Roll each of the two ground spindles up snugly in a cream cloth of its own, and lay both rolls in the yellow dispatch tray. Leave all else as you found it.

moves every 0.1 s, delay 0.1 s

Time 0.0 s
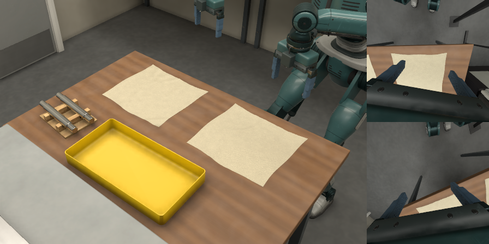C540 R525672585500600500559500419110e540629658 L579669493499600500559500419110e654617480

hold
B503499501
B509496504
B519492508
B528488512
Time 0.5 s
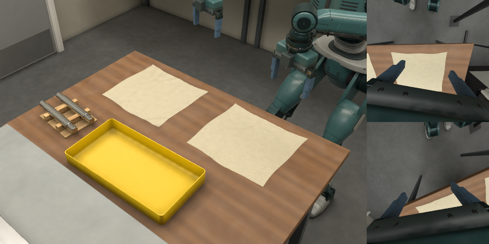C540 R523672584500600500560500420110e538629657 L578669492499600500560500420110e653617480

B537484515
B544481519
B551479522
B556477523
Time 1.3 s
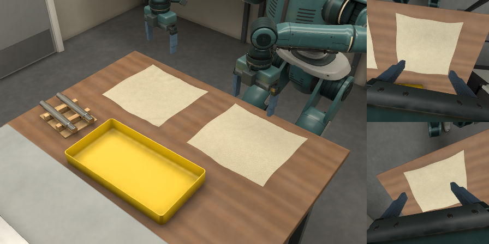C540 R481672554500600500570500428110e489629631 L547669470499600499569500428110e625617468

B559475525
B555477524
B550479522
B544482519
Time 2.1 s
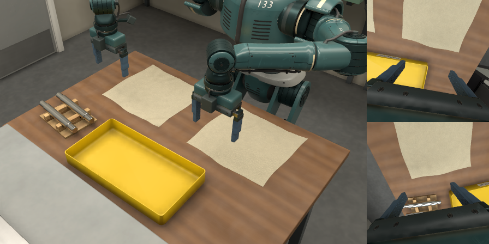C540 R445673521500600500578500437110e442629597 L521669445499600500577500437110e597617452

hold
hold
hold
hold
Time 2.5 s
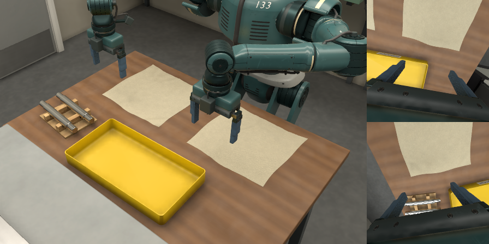C540 R445672520500600500578500437110e440629594 L521669445499600499578500437110e596617451

hold
hold
R493500500500509497494 L512501504502493500495
R484500500500518493486 L526502509505486500487
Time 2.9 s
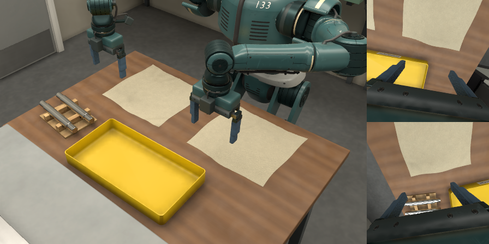C540 R444672520501600500577499436110e440629595 L521669445499600500578500438110e596617451

R480499499501524491500 L538502513507480501500
R478499499501526491489 L544502515508476501492
R477500499501527491500 L547503516509474500500
R477500498500527491493 L548503517509473500492
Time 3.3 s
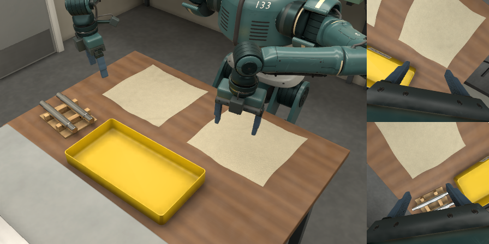C540 R435672520514599498548492413088e440630594 L538670451496599510594507466089e612619450

R477499498500527490500 L548502517509473500500e554510512
R477498498501527490492 L547502517509474500492e554510517
R476499498501526491500 L547502516509474500500
R476500497500526491492 L547503516509473500492
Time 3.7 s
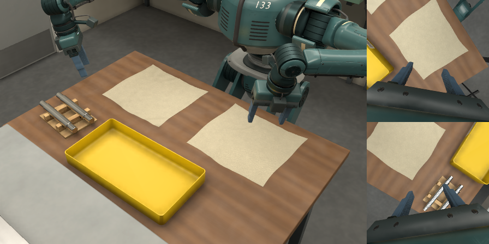C540 R425671519527596491508489401073e440632592 L559671458489597520599510506073e636624455

R476499497500527491500 L547503516509473500500
R476499497501527491493 L547502516509474500492
R476501497501527491500 L546504515509474500500
R477504496500527491493 L545507516509474500494
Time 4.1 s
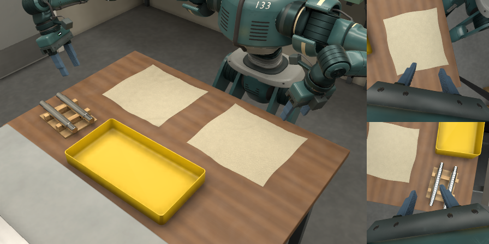C540 R414671518535592480466492406058e440633589 L579673465479594526588507546057e659635469

R479511494500527491500 L541516517509475500500
R481519493501524492500 L534524516508478500500
R490524493500516495500 L519526512505487500500e515519535
R499523494500507498500 L505523507502495500500
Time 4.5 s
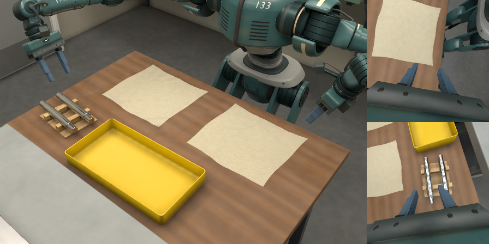C540 R406677515536587467434499425051e441636584 L595680472468591528567501574051e674648491

R501514497 L499513503
L500504500
hold
L500500500
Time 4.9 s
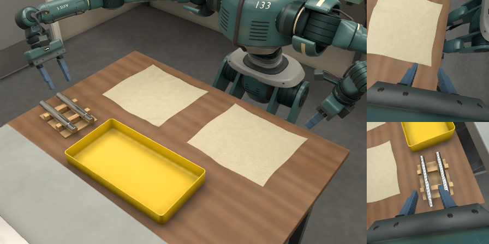C540 R406682514536587466431500427051e440639584 L595685473468590528566500575051e676651495

hold
hold
R505509497
R510519494
R512526493500501500500e498507506
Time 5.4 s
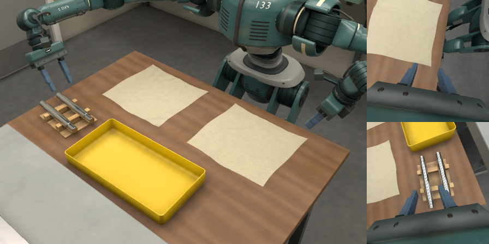C540 R408685513536587466431500427051e440639585 L595685473468591528566500575051e676651495

R513529492e499508505
R513527491e500510502
R511525491e501512499
R508520493
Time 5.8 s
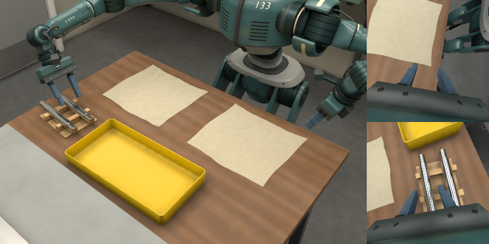C540 R413696509536587465431500428051e440643587 L595685473468591528566500575051e676651495

R506516494
R504509496
hold
hold
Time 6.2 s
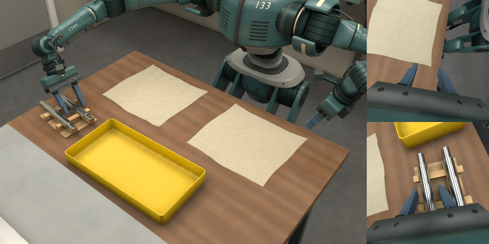C540 R415702507536587465431500428051e441647586 L595685473468591528566500575051e676651495

R500499500500500500460
R500499500500500500460
R500500500500500500460
R500500500500500500460
hold
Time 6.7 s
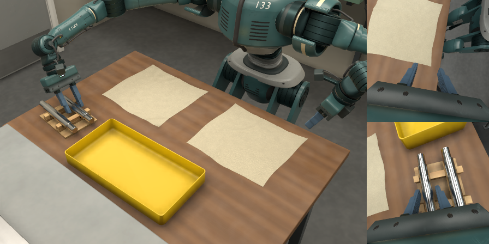C540 R415702507536587465431500428032e441647586 L595685473468591528566500575051e676651495

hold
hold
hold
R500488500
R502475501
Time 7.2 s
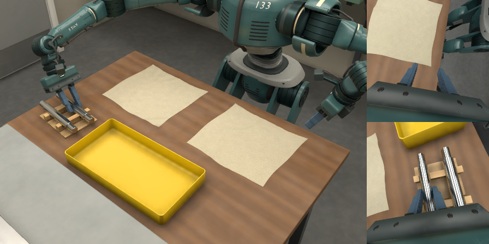C540 R415702507536587466431500428025e441647586 L595685473468591528566500575051e676651495

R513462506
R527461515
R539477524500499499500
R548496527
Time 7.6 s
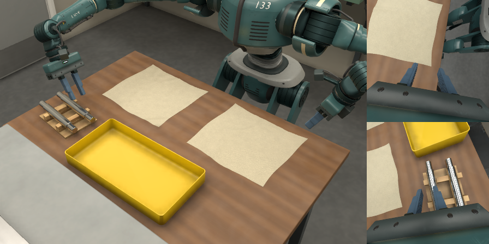C540 R421689510535587465431499428023e439641594 L595685473468591528566500575051e676651495

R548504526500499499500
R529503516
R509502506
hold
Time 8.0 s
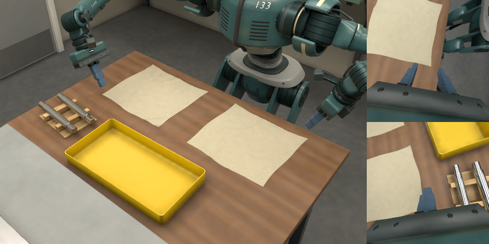C540 R439687520536587465431499427000e440641611 L595685473468591528566500575051e676651495

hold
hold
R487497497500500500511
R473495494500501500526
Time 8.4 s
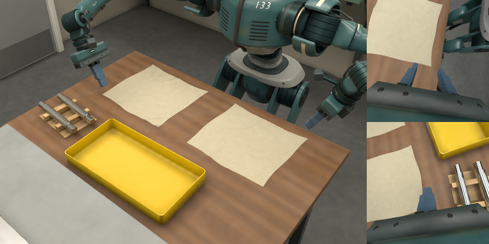C540 R439688520536587466432500427000e440641611 L595685473468591528566500575051e676651495

R464494492
R460493491500501500532
R458492490500502500500
R458493491500502501523
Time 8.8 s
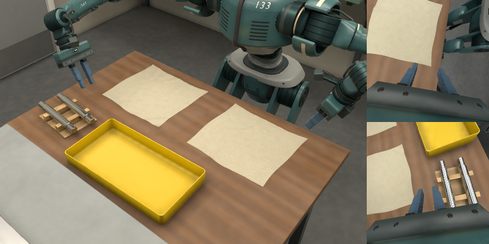C540 R424685517536586465431500428027e439641602 L595685473468591528566500575051e676651495

R464494492
R473495494
R485498496
hold
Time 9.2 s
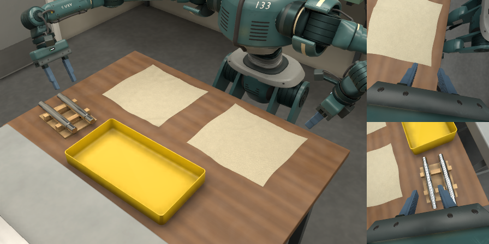C540 R409682513536586464430500429050e440639588 L595685473468591528566500575051e676651495

R500500500501501500500
hold
R500500500500500500500
hold
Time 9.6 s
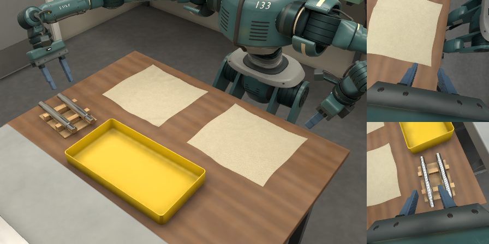C540 R408682513535587465429500429050e440639587 L595685473468591528566500575051e676651495

hold
R504509498
R509519495
R512526492
R512528491
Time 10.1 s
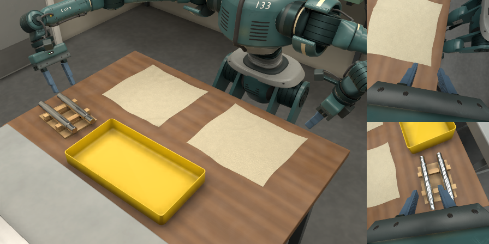C540 R410686512535587465429500429050e440641588 L595685473468591528566500575051e676651495

R512528491
R511525491
R508520492
R506515494
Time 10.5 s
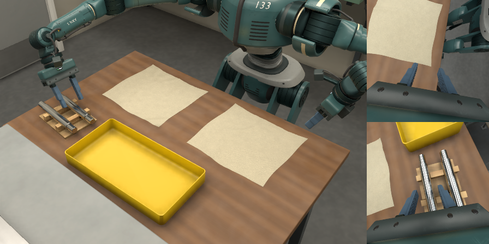C540 R415698508536587465429500429050e440646587 L595685473468591528566500575051e676651495

R503508497
hold
R500500500
R500500500500500500460
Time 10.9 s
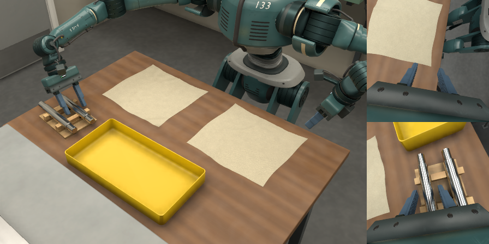C540 R416702506536587465429500429050e441648587 L595685473468591528566500575051e676651495

R500500500500500500460
R500500500500500500460
R500500500500500500463
hold
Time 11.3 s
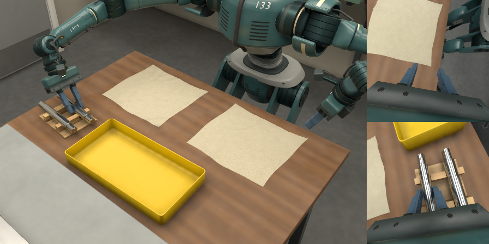C540 R416702506535587464429500429025e441648587 L595685473468591528566500575051e676651495

hold
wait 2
R501488501
R503475502
R513462506e497481521
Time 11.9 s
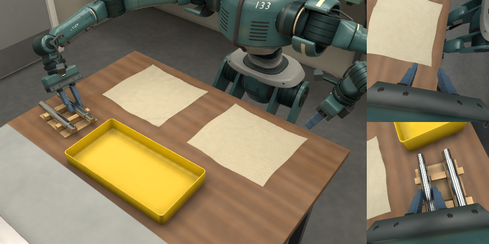C540 R417700506536587465429501429025e441648587 L595685473468591528566500575051e676651495

R526460515499499500500
R539474523
R548490527
R552498529500498499500
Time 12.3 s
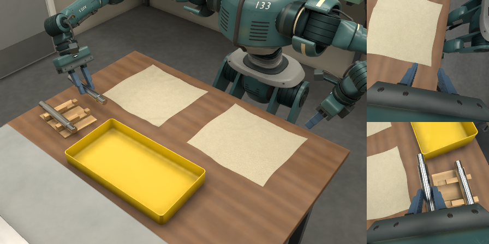C540 R429688514535587465430500429025e439641600 L595685473468591528566500575051e676651495

R553499530
R553499530499498499500
R553499530
R552500530500498499500
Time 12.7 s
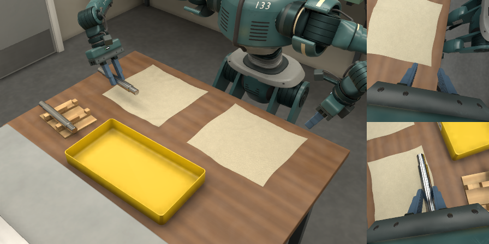C540 R452688527536587465431499427025e442641619 L595685473468591528566500575051e676651495

R552500529
R552501529500498499500
R551503528
R545511525
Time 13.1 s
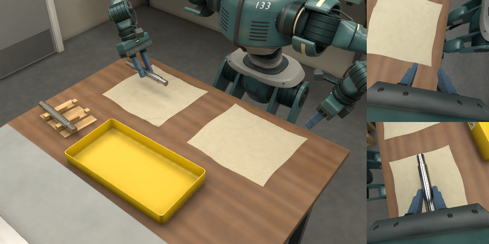C540 R475690540537587467433500426025e447641632 L595685473468591528566500575051e676651495

R536519521500499500500
R522522513
R509519505
R501511501
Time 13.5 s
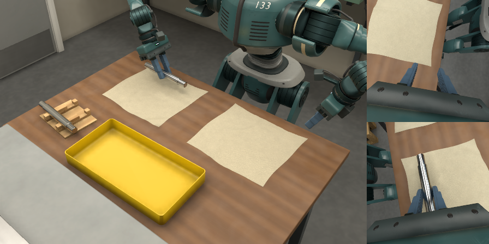C540 R488698547537587467434500425025e450641638 L595685473468591528566500575051e676651495

hold
hold
hold
R501506502
R501513504
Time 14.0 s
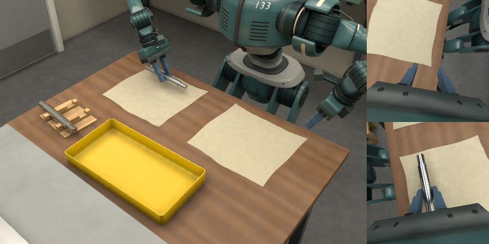C540 R488700547537587467434500425025e450642638 L595685473468591528566500575051e676651495

R501514504
R501512502500500500517
R501508501
hold
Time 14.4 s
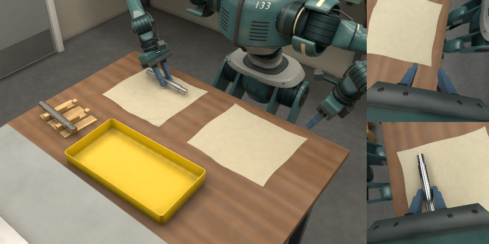C540 R488706548537587467434500425025e450643638 L595685473468591528566500575051e676651495

hold
hold
hold
R499488503500500500504
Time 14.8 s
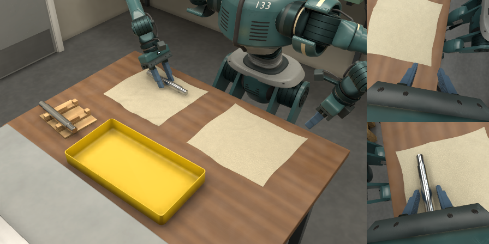C540 R488706548537587466434500425041e450643638 L595685473468591528566500575051e676651495

R495474504500500500508
R482463499
R470460492499501501500
R456471482498501502500
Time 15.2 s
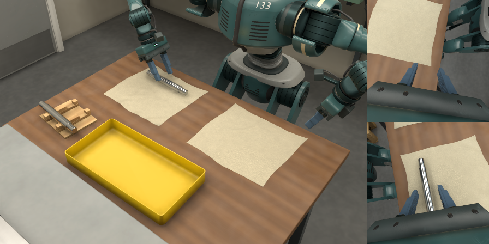C540 R485697549537587466434499425049e452641641 L595685473468591528566500575051e676651495

R446486474498501502500e488499481
R442494471498501502500e485500476
R442496470497501503497e486500474
R442496470497502504500e486501472
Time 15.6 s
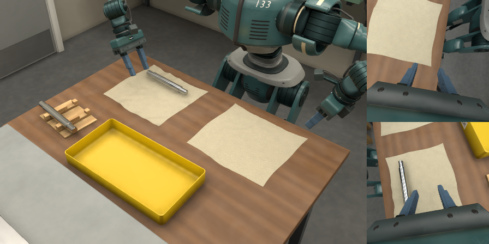C540 R463688539534586463433495426049e448640634 L595685473468591528566500575051e676650495

R441496470497502504500
R441496470497502504500
R441496471497502503500
R441496471497502503500
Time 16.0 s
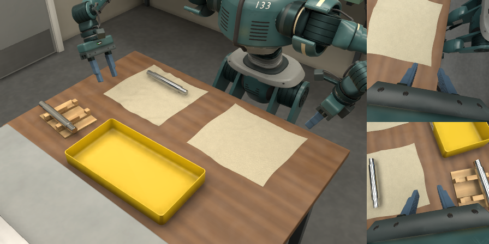C540 R438686526530586458431489428046e443641621 L595685473468591528566500575051e676651495

R442496470497502504500
R444496471497502504497
R447496473498502504500e498494450
R458497479498501503500e500494453
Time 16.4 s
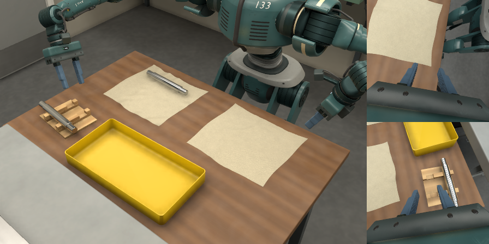C540 R410683512525585453430482431043e439641596 L595685473468591528566500575051e676651495

R471498486499501503500
R485500493
hold
hold
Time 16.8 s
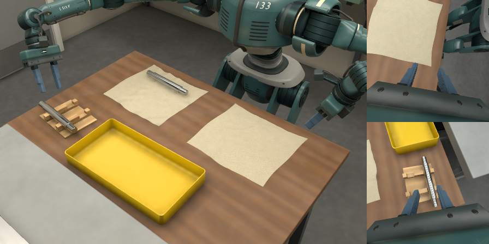C540 R400682506523585452430480431043e440640586 L595685473468591528566500575051e676651495

hold
hold
R501510495
R502520490
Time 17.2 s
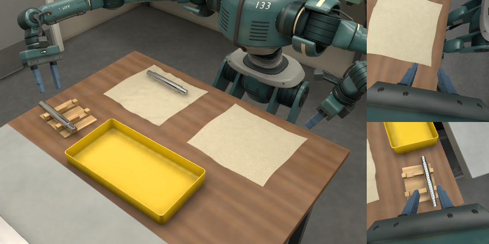C540 R400682506522585452430479432043e440640587 L595685473468591528566500575051e676651495

R504527486
R505528485
R506528486
R506525486
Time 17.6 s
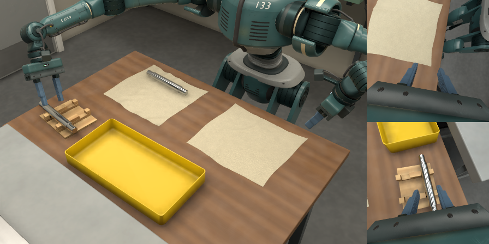C540 R401693501522585452430480432043e441644582 L595685473468591528566500575051e676651495

R505520488
R504515491
R502508496
hold
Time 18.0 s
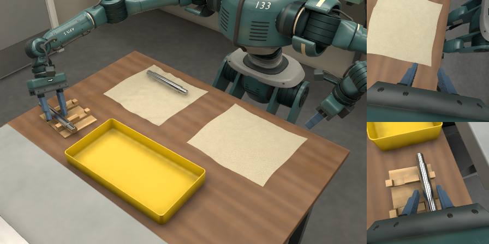C540 R404702496522585452430480432043e443648577 L595685473468591528566500575051e676651495

R500500500
R500500500500500500460
R500500500500500500460
R500500500500499500461
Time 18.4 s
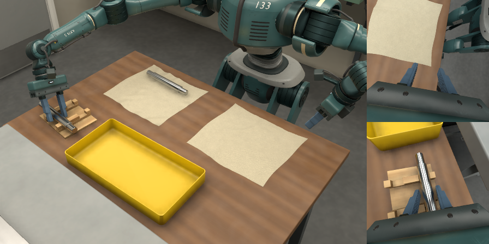C540 R404702495522585452430479432034e443649577 L595685473468591528566500575051e676651495

hold
R500500500500500500500
hold
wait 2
R500487500
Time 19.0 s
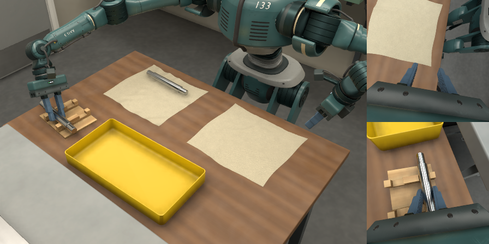C540 R404702495522585452430479431025e443649576 L595685473468591528566500575051e676651495

R503473499
R517461497
R535461498500500499500
R550475498501499498500
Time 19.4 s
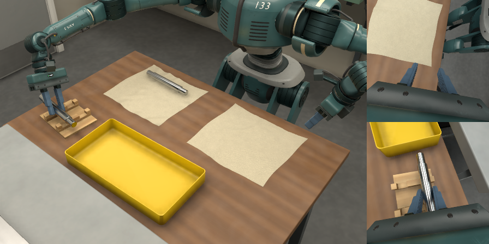C540 R407694495522585452430480431025e442645580 L595685473468591528566500575051e676651495

R559490496501499497500
R563498495501499497500
R563499496501499498500
R564498496501498498500e499494504
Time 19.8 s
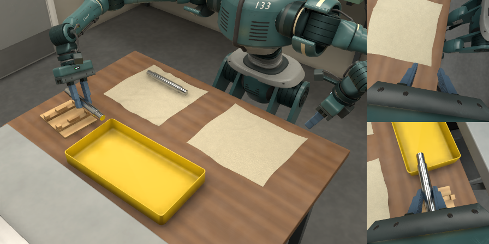C540 R431688494524586455430483430025e440642591 L595685473468591528566500575051e676651495

R564498496501498498500
R564498496501499497500
R563499496501499497500
R563499496501499498500
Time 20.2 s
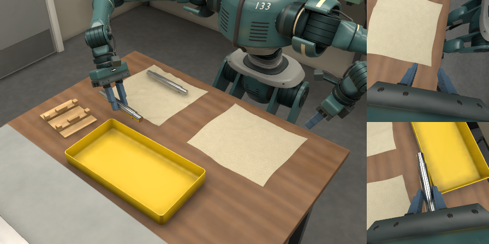C540 R459689492527586457431486429025e440641591 L595685473468591528566500575051e676651495

R564499495501499498500
R564498495501499498500
R563499496502499498500e506494470
R563499497502499498500e509494466
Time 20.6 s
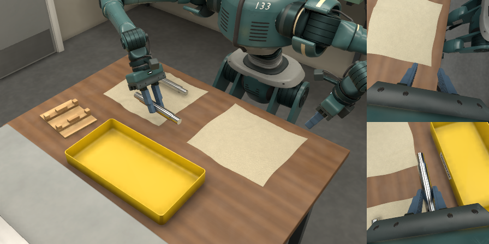C540 R486689490530586459432490428025e441640582 L595685473468591528566500575051e676651495

R563499497501499498500e513496462
R563499496501499497500e515498461
R563499496501499497500e520498458
R563499497502499498500e525498456
